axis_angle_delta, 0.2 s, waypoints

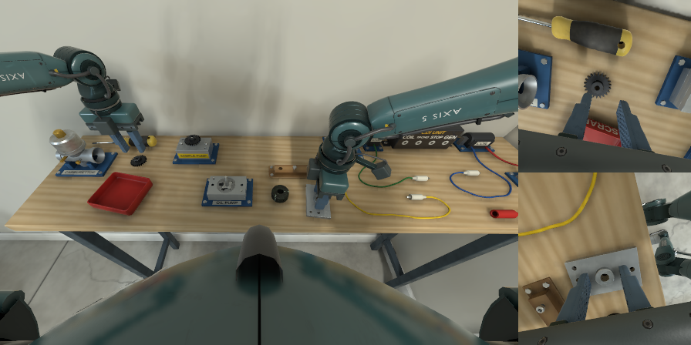R 377 -146 923, 0 0 -100, -99 14 0, 38. L 511 341 961, -1 0 -100, -1 -100 1, 34. Base. Head 0 50. Camera 106 0 1336, 64 0 -77, 0 -100 0

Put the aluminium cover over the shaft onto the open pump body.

right position: 0.0 0.1 -0.1; rotation: -0.08 -0.29 0.95 0.3; gripper: 0.0
left position: 0.0 0.1 0.0; rotation: 0.51 -0.20 -0.84 0.2
base: 0.1 0.0 -0.1
